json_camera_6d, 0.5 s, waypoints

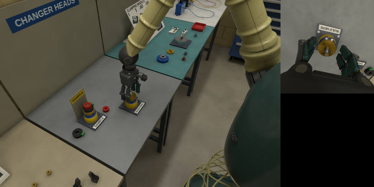R -49 3 958, 0 72 70, -55 58 -60, 73. Camera 755, 0 -72 -70
{"arm": {"position": [-0.049, 0.003, 0.958], "rotation": [0.836, 0.380, -0.396, -0.548, 0.583, -0.600], "gripper": 0.073}}

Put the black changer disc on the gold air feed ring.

{"arm": {"position": [-0.084, -0.016, 0.903], "rotation": [0.854, 0.362, -0.375, -0.521, 0.593, -0.614], "gripper": 0.073}}
